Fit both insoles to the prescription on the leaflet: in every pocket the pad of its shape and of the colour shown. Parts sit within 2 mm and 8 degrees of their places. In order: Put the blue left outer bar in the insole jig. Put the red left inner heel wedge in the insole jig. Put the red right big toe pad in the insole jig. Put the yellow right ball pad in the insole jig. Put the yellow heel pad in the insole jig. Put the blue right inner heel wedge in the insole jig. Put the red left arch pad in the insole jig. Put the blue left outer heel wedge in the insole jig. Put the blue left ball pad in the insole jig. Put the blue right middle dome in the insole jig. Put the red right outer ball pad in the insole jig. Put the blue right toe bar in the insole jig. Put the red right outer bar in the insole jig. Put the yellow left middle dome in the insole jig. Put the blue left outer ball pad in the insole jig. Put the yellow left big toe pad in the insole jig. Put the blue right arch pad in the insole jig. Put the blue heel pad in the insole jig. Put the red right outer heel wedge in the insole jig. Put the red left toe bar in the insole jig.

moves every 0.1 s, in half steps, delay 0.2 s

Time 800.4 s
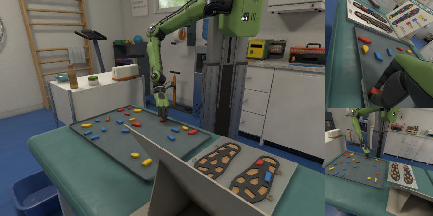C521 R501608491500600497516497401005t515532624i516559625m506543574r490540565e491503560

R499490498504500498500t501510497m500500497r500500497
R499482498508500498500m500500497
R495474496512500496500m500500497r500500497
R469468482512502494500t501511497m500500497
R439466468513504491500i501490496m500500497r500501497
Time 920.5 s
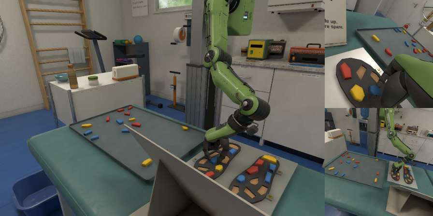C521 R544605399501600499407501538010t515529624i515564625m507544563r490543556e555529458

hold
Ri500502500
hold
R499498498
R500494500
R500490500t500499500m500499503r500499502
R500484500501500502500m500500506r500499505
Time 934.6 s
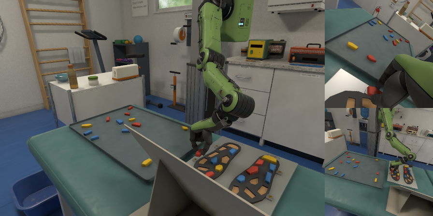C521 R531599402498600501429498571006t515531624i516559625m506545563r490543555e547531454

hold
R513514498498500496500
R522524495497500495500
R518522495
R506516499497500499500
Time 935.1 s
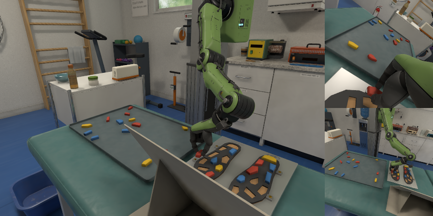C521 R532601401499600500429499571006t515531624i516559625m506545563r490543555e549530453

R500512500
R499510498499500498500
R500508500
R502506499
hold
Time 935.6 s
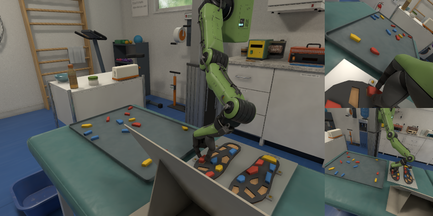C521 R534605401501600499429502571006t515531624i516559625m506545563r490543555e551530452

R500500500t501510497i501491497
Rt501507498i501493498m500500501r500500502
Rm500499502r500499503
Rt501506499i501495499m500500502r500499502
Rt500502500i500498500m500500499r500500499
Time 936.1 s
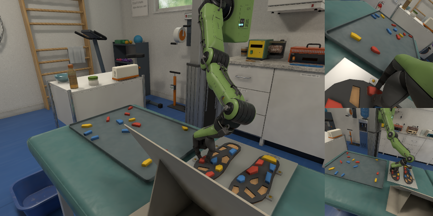C521 R534605401501600498429502571006t515531624i516559625m507545564r490542557e551529452

Rt500499500i500501500r500501498
Rt500498500i500502500r500501498
Rt500497499i500504499
hold
Rt500499500i499504500m500500502r500499502
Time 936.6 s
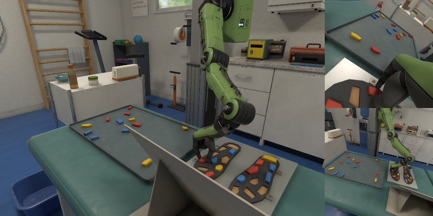C521 R534605401501600499429502571010t515528624i516561625m507545563r490543556e551529452

Rm500500504r500499505
Rm500499504r500499506
Rm500499507r500499505
Rm500500505r500499505
Rm500501504r500499504
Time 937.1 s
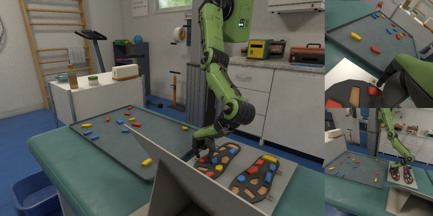C521 R534605401501600499429502571012t515527624i515565625m507543568r490541562e551529452

R500498500m500500502
R500494500m499500502
R500488500501500502500m499500502r500500501
R500482500m500500502
R495472498502500504500
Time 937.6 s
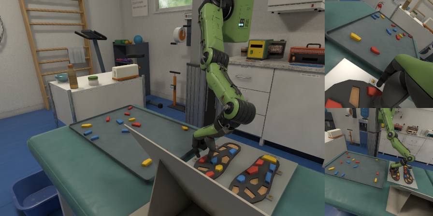C521 R534604401501600499429501571012t515527624i515565625m506544573r490540566e551530452

R468458490504498503500m500500501
R440444479503496501500
R427438477503494501500
R426436478503494501500
R426434479502494499500
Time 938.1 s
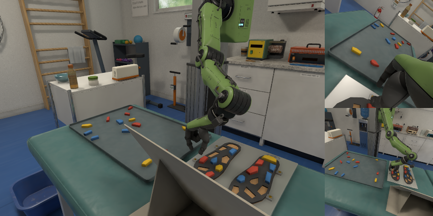C521 R523591397499600501427498569012t515527624i515565625m506543574r490541566e543526451

R426434482502494499500
R426434484502494499500
R426434486500494500500
R427432488498492501500
R429430489498492501500
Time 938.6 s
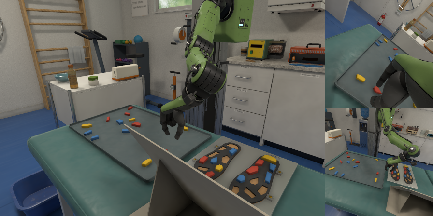C521 R502573392500600502424498565012t515527624i515565625m506543574r490541566e532516447

R428430492498492501500
R431432493497492499500
R444442495496494500500
R458458497
R479478499498498501500
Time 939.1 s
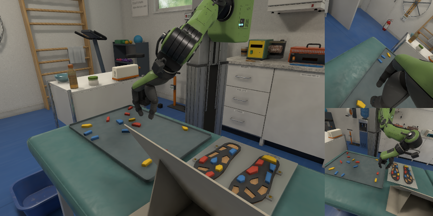C521 R483555390500600500419500559012t515527624i515565625m506543574r490541566e521507447

hold
R500500500
hold
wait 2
B500500496
B500500485
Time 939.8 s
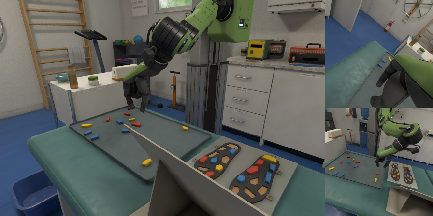C521 R480552390499600499419500558012t515527624i515565625m506543574r490541566e520505447

B500500468
R496500502 B500500452
R495500503 B500500441
B500500435
B500500433
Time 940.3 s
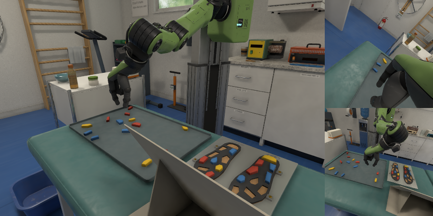C521 R459552406499600500427500569012t515527624i515565625m506543574r490541566e506505457

R500498500 B500500436
B500500443
B500500455
R504500498 B500500470
R505500497 B500500486
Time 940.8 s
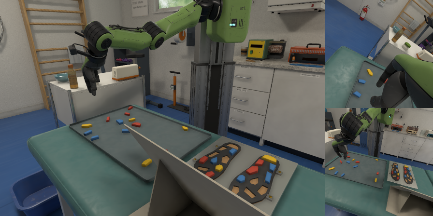C521 R429552439499600499445500583012t515527624i515565625m506543574r490541566e487505478

R507500496
hold
hold
hold
hold
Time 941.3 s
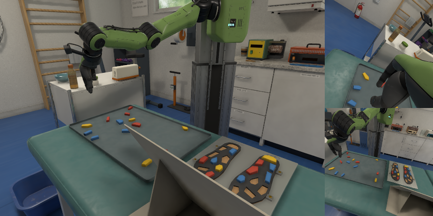C521 R427552442499600500447500585012t515527624i515565625m506543574r490541566e485505481

R500504500
R502514499e500514500
R502526499e500528500
R500536500e500538500
R500544500e500540500
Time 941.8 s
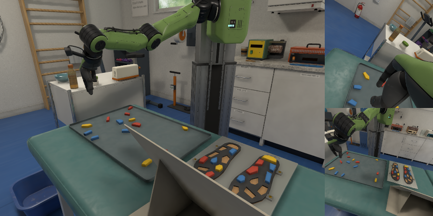C521 R427556442499600500447500585012t515527624i515565625m506543574r490541566e485508480

R500550500e502542499
R500544500e502540499
R500538500e500540500
R498538501e498540501
R498540501e500540500
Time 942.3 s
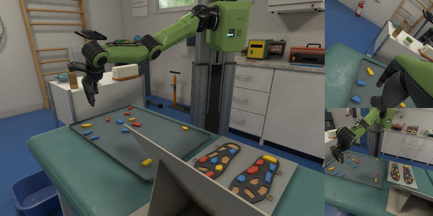C521 R427568442499600499447500585012t515527624i515565625m506543574r490541566e485520480

R501540502e500540500
R502538499e500540500
R502538499e500542500
R502542499e500542500
R500538500e500540500
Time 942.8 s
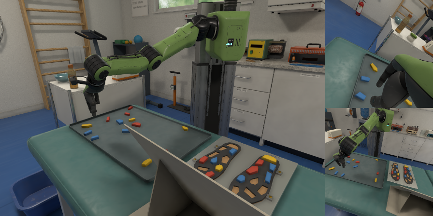C521 R427579442499600500447500585012t515527624i515565625m506543574r490541566e485531480

R500538500e500540500
R500540500e500540500
R502540499e500540500
R502538499e500540500
R500536500e500540500
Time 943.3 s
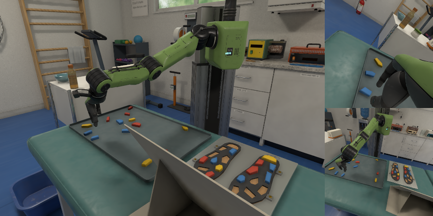C521 R427591442499600499447500585012t515527624i515565625m506543574r490541566e485542480

R500530500e498538501
R500520500e498530501
R500508500
hold
hold
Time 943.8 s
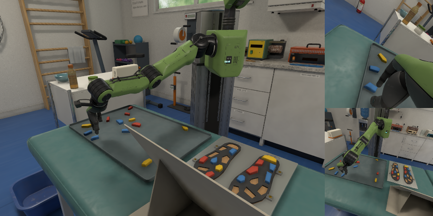C521 R427597442499600500447500585012t515527624i515565625m506543574r490541566e485551481

hold
hold
R487522518504500498500t500498500i500502500
R474540536506500499500
R477540530i500502500
R488532515
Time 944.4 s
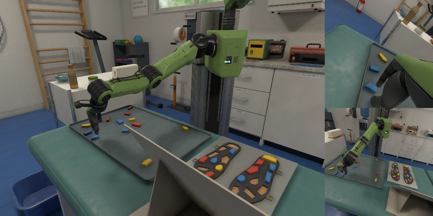C521 R425600445500600501447499585014t515527624i515566625m506544574r490541566e485551481

R496524506
R500518504
R499514503498502501500
R500510500
hold
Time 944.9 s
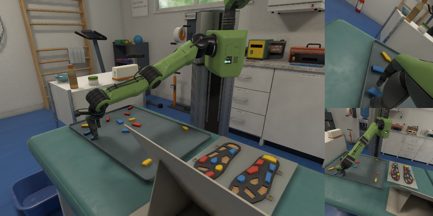C521 R422608448500600502447498585015t515526624i515567625m506544574r490541566e485551481

hold
hold
Rt500504500i500496500
Rt500505500i500495500
Rt500505500
Rt500504500i500495500
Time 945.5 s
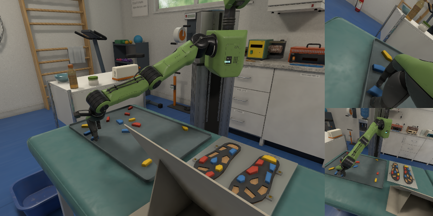C521 R422609448500600502448498585013t515527624i515566625m506544574r490541566e485551481

Rt500504500i500495500
Rt500504500i501495500
Rt500501499i500497499
Rt501505498i501494498m500500499r500500499
Rt501510497i502490496m500500497r500500497
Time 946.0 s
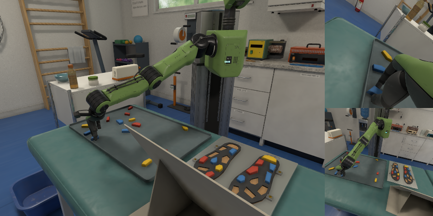C521 R422609448500600502448498585006t515532625i516561626m506544574r490541566e485551481

Rt501512497i502490497
Rm500500497r500500497
R500494500i501490497m500500497r500500497
R500488500m500500497
R500480500502500499500m500500497r500500497
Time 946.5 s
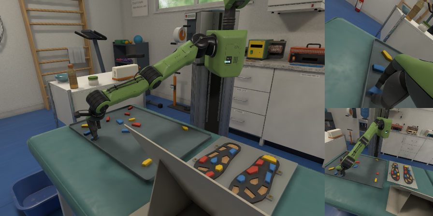C521 R422609448500600502448498585004t515533624i516560625m506544571r490541563e485551481

R504474495502498499500
R522468468503478496500m500500497r500501497
R546464440506456495500
R565470430506446495500
R573478431505444493500m500500497r500501498
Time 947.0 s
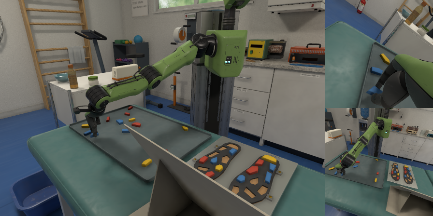C521 R425602443501600504438498578005t515533624i516560625m506544567r490541558e485553482

R576486434504444491500
R582490436503444492500
R586496440501446493500
R588500444499446494500
R587502446499446494500
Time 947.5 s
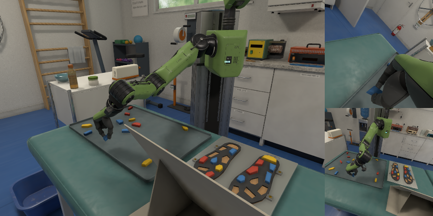C521 R447597425504600509406501535005t515533624i516560625m506544563r490542556e491563483

R591504449499446494500
R593504450497448495500
R594506452497450495500
R596506455497450495500
R597506457495450496500
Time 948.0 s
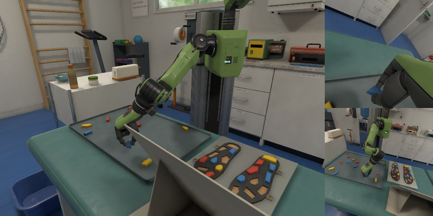C521 R471598412504599510401505485005t515533624i516560625m506544563r490542556e500572482

R598504459494450496500
R599504460494450496500
R601504464494450496500
R602502466493450499500
R603500468493450499500
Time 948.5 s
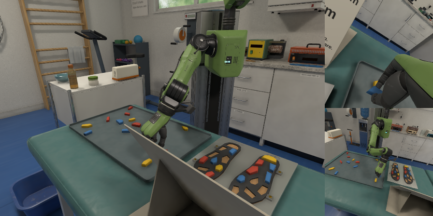C521 R498599401503600507420507440005t515533624i516560625m506544563r490542556e512580480

R600500471494452501500
R583500478494460501500
R562500484495470503500
R536500491496484502500
hold
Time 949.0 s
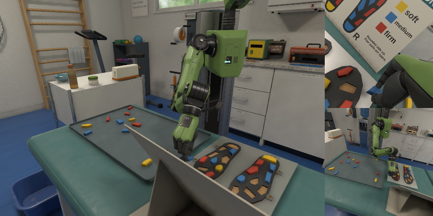C521 R522599393499600502453501412005t515533624i516560625m506544563r490542556e525585479

R504500500499500498500
hold
hold
B500500508
B500500519
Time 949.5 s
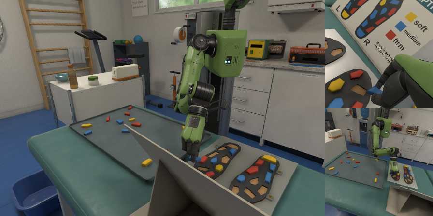C521 R525599393499600500457500410005t515533624i516560625m506544563r490542556e526585479

B500500523
B500500514
hold
hold
hold
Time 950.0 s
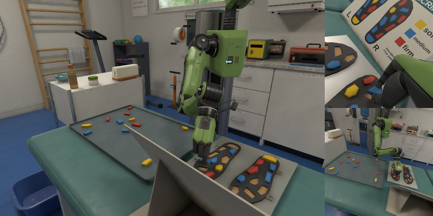C521 R534599390499600501462500408005t515533624i516560625m506544563r490542556e530585476

hold
R497512499
R492522497497502499500
R493522499
R498516501
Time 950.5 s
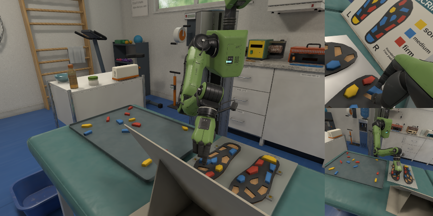C521 R533601390499600500461500408005t515533624i516560625m506544563r490542556e529586478

R500512500
R500508500
R500506500
R500506500
R502504499
